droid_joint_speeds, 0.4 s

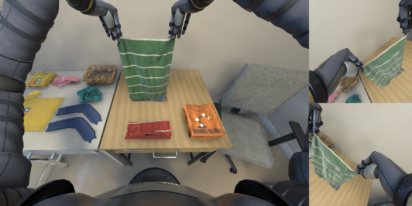R joints 112 35 -83 95 77 -72 52, 599 -73 1235, 15 14 -98, 96 24 18, 0, tips 14 45 124, 23 49 125, 4 51 126, -12 47 122, -28 49 109. L joints 89 39 -52 99 66 -88 42, 596 142 1229, 14 -17 -98, -96 21 -17, 0, tips 14 -42 125, 17 -52 126, 3 -48 125, -13 -47 122, -27 -49 110. Torso joints 702. Base. Head 0 52. Camera 125 0 1406, 61 0 -79, 0 -100 0

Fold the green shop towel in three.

[-0.01, 0.01, 0.00, 0.02, -0.01, 0.00, 0.01, 1.00, 0.000, 0.000, 0.000, 0.000, 0.000, 0.000, 0.000, 0.000, 0.000, 0.000, 0.000, 0.000, 0.000, 0.000, 0.000, -0.01, 0.01, 0.00, 0.02, 0.00, 0.00, 0.01, 1.00, 0.000, 0.000, 0.000, 0.000, 0.000, 0.000, 0.000, 0.000, 0.000, 0.000, 0.000, 0.000, 0.000, 0.000, 0.000, 0.000, 0.000, 0.000, 0.000, 0.00, 0.00]
